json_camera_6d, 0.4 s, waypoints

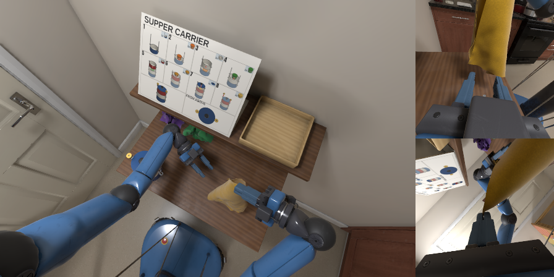R 97 153 610, -78 -36 51, -10 88 47, 2. L -6 141 873, 66 75 6, -71 64 -29, 39. Base. Camera 1037, 2 -40 -92
{"right": {"position": [0.097, 0.153, 0.610], "rotation": [0.619, -0.313, 0.720, -0.098, 0.879, 0.467], "gripper": 0.002}, "left": {"position": [-0.006, 0.141, 0.873], "rotation": [0.256, -0.151, -0.955, -0.708, 0.643, -0.292], "gripper": 0.039}, "base": [0.000, 0.000, 0.000]}

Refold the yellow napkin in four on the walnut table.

{"right": {"position": [0.092, 0.157, 0.609], "rotation": [0.545, -0.388, 0.743, -0.044, 0.872, 0.488], "gripper": 0.003}, "left": {"position": [-0.002, 0.136, 0.877], "rotation": [0.226, -0.150, -0.963, -0.761, 0.590, -0.270], "gripper": 0.039}, "base": [0.000, 0.001, 0.000]}
